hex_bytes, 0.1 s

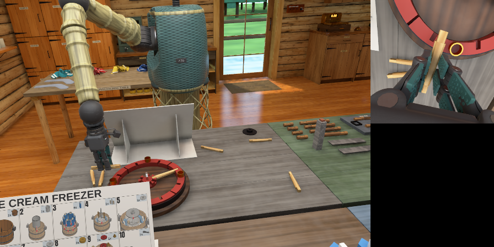R -354 586 886, 3 100 1, 0 1 -100, 15. Base. Camera 696, -2 43 90, 100 5 0

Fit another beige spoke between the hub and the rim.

8F78EF81681881D65DE9F800800800
